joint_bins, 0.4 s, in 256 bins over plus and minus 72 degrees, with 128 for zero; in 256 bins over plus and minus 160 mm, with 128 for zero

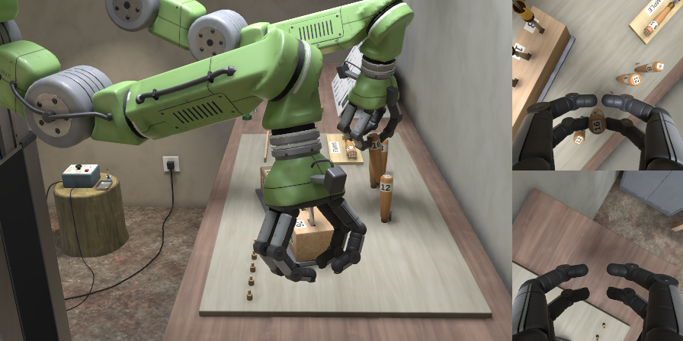R joints 15 -24 74 58 128 117 -87, 495 -367 141, 16 -27 -95, -86 -50 0, 23, tips 18 -19 130, 18 20 131, -18 20 131, -18 -19 130. L joints -15 33 22 49 110 144 -4, 605 112 143, -6 23 -97, 74 66 11, 5, tips 18 12 128, 18 -9 127, -18 -17 129, -18 17 129. Torso joints 805. Base. Camera 472 -992 535, -7 92 -38, 100 6 -3

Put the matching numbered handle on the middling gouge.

128 128 128 128 128 128 128 47 128 128 128 128 128 128 128 128 128 128 128 128 131 119 133 146 123 149 169 9 128 128 128 128 128 128 128 128 128 128 128 128 128 128 128 128
